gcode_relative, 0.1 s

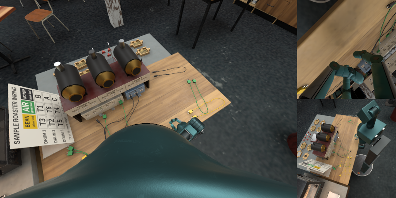R 326 -158 63, 41 51 -76, 47 59 65, 42, tips 0 29 107, 25 15 152, -25 14 152. Base. Head -3 60. Camera 97 -3 852, 49 -2 -87, -5 -100 0

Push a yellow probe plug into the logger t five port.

G91 G1 X0.0 Y0.0 Z0.0 A0.0 B0.0 C0.0 S41.7
M100 (base) 24.6 0.0 0.0
